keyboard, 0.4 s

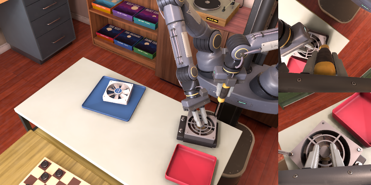R 270 881 681, 32 77 -56, -87 0 -50, 24. L 337 738 719, 1 100 0, 100 -1 -6, 31. Base. Camera 963, 0 72 70, 100 0 0

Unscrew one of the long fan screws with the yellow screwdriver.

R> x14 L> q46 x14
